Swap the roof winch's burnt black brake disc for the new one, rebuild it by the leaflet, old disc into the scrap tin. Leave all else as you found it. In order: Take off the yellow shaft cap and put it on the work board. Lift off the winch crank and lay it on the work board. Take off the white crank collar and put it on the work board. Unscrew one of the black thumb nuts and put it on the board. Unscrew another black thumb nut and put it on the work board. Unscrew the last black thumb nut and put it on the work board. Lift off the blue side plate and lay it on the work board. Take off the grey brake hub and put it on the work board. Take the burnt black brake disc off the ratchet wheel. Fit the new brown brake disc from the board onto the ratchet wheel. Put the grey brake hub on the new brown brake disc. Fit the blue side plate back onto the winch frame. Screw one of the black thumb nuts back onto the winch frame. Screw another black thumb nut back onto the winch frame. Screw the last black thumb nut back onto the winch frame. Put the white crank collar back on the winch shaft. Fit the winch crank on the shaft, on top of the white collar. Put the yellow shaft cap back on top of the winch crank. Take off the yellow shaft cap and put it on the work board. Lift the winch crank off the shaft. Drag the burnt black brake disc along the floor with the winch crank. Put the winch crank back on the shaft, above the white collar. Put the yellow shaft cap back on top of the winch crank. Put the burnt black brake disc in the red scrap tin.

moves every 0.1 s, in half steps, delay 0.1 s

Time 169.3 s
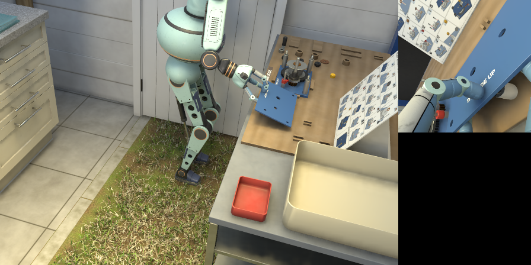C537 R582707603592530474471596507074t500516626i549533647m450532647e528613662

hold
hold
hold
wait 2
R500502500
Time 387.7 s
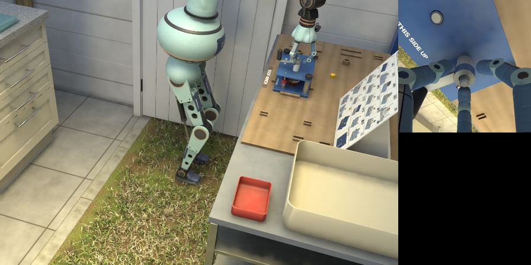C537 R616695645500600500524500403039t500472646i523513646m475514647e568585701

hold
hold
R500476500
R503454502499498502500
R525448514499488502500
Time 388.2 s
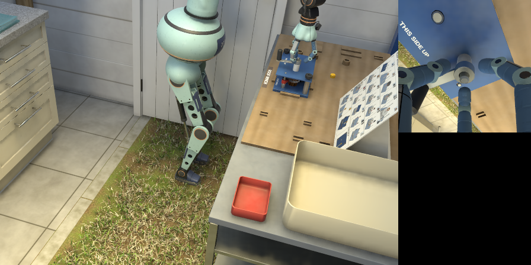C537 R616691645500600500524500403041t500472646i525514647m475514647e567584701

R554460529502476501500
R581490543502462501500
R599518552500454500500
R604534555500450500500
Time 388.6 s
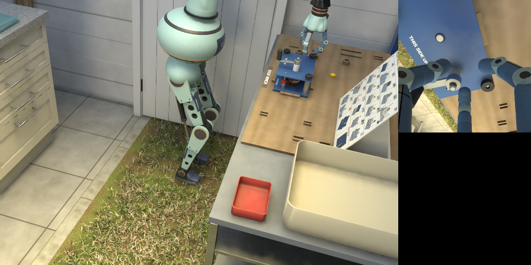C537 R629686653499600500545500410041t500472646i525514647m475514647e571584705

R603542557501448498500
R600548554501450498500
R598554553501450498500
R590562547501450498500
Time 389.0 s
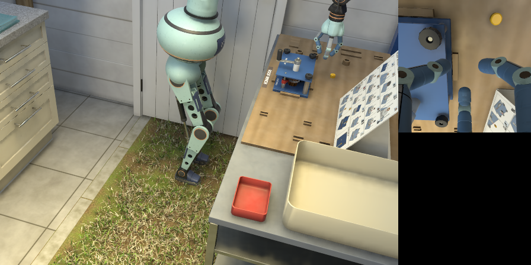C537 R651695665499600500575501433041t500472646i525514647m475514647e584594708

R579568541500452497500
R554560529500464497500
R529548515500476497500
R510526503500488497500
